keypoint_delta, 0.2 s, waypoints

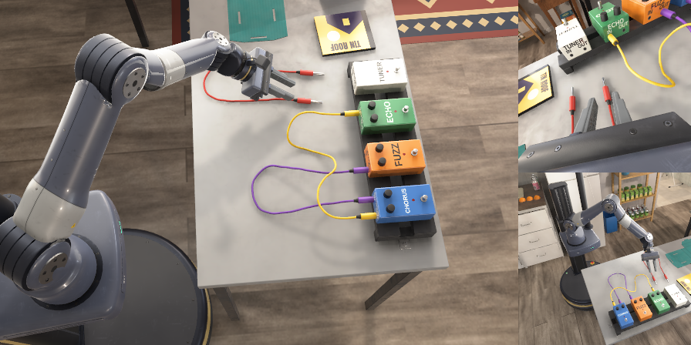R 49 1109 680, 79 61 -8, -12 1 -99, 28. Base. Camera 1162, -2 92 38, 100 2 0

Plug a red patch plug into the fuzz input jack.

R519518497500500500501500500 B500500500
